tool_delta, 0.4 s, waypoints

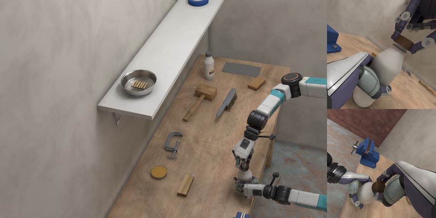R 248 1469 1311, 1 100 0, -69 0 -73, 28, tips 13 22 122, 25 64 123, 6 66 123, -8 29 64, -17 31 56. L 241 1582 1333, -34 28 90, 94 3 35, 45, tips 15 -14 122, 21 -77 123, 5 -70 123, -12 -75 119, -28 -76 107. Camera 1661, -5 64 76, 100 8 0

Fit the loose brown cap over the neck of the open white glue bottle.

R497502503500500589485t507535486i496480494m500485494r500500499l501500501 L500500501500500500485t494470492i500510499m500517494r500507499l501505500
